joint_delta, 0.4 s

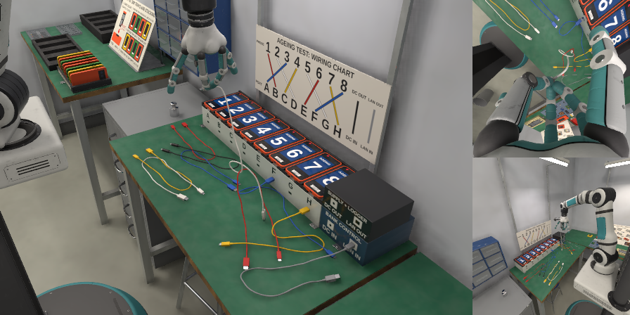R joints 25 9 98 0 69 66, 522 -211 412, 6 -2 -100, -1 -100 2, 2, tips 0 -8 144, 90 -30 145, 7 7 145, -6 8 145, -89 -29 145. Torso joints 737. Base. Camera 82 -1090 861, 42 71 -57, 86 -51 -1

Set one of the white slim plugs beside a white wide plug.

R499462489504508491498t500508495i500500500m494494495r505493495l500500500 B500500500
